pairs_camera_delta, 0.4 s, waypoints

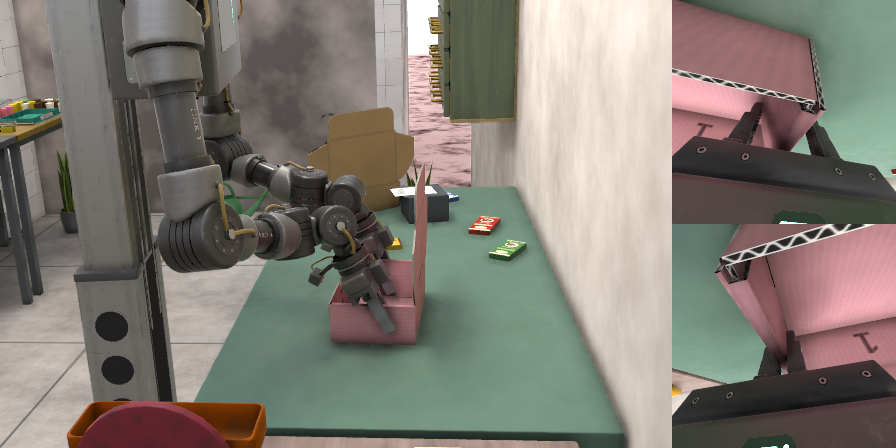R 95 181 1455, 49 85 18, 17 -30 94, 9. L 116 122 1685, 46 87 20, 18 -30 94, 59. Base. Camera 654, -4 -95 -30

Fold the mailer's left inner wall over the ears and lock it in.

R: position x=+0 y=+8 z=+4 rotation rx=+0.3 ry=-0.8 rz=+1.8 grip=-9 | L: position x=+1 y=+1 z=+0 rotation rx=+0.0 ry=-0.1 rz=+0.3 grip=-40 | base forward=+0 left=+0 turn_left=+0.0
